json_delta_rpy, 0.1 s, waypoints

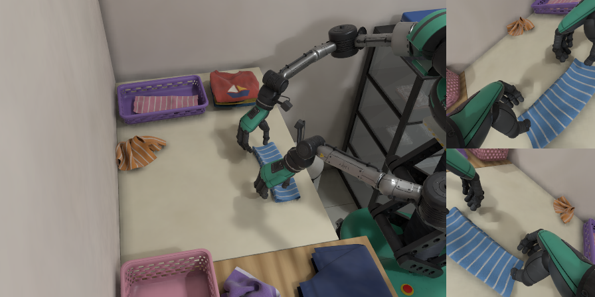R 607 -198 800, -19 10 -98, 96 20 -17, 40, tips 15 19 125, 21 75 125, 4 74 125, -13 75 122, -28 77 109. L 602 -13 804, -18 -11 -98, -96 22 15, 40, tips 15 -20 124, 21 -74 125, 4 -74 125, -13 -75 122, -28 -77 109. Base. Camera 919 782 1772, -14 -71 -69, -98 20 0

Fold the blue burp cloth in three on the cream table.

{"right": {"position": {"x": 0.9, "y": 1.0, "z": 9.7}, "rotation": {"roll": 0.2, "pitch": 0.3, "yaw": 0.1}, "thumb": {"thumb_x": 0.1, "thumb_y": 0.3, "thumb_z": 0.0}, "index": {"index_x": -0.1, "index_y": -0.7, "index_z": 0.0}, "middle": {"middle_x": 0.0, "middle_y": -0.5, "middle_z": 0.0}, "ring": {"ring_x": 0.0, "ring_y": 0.2, "ring_z": 0.0}, "little": {"little_x": 0.1, "little_y": -0.6, "little_z": 0.0}}, "left": {"position": {"x": 0.6, "y": 0.0, "z": 9.7}, "rotation": {"roll": 0.0, "pitch": 0.4, "yaw": -0.2}, "thumb": {"thumb_x": 0.2, "thumb_y": -0.8, "thumb_z": 0.0}, "index": {"index_x": 0.0, "index_y": -0.1, "index_z": 0.0}, "middle": {"middle_x": 0.0, "middle_y": -0.1, "middle_z": 0.0}, "ring": {"ring_x": 0.0, "ring_y": 0.8, "ring_z": -0.1}, "little": {"little_x": 0.0, "little_y": 0.5, "little_z": 0.0}}, "base": {"forward": -0.1, "left": -0.4, "turn_left": 0.0}}
